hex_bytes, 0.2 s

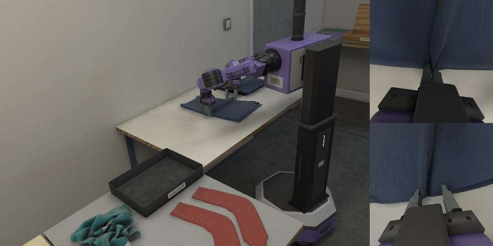R 224 880 1985, -11 93 -36, -87 8 48, 52. L 61 881 1790, 5 100 7, 72 1 -70, 7. Base. Camera 900, -5 46 89, 100 10 0

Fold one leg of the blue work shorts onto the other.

800800800800800800734800800800800800800F37800800800
